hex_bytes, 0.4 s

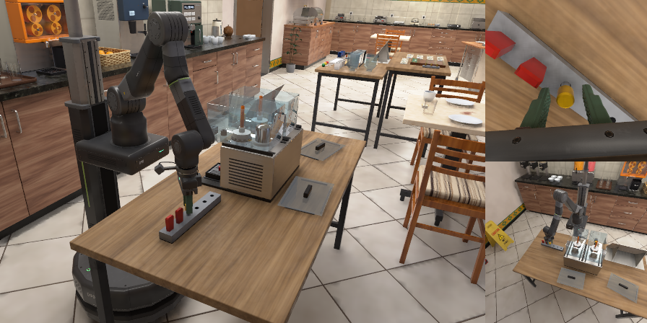R -159 650 1043, 0 100 0, -30 0 95, 42. Base. Camera 714, 2 42 91, 100 -4 0

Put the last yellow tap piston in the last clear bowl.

8017FD7FB7F4803801FF8800800800
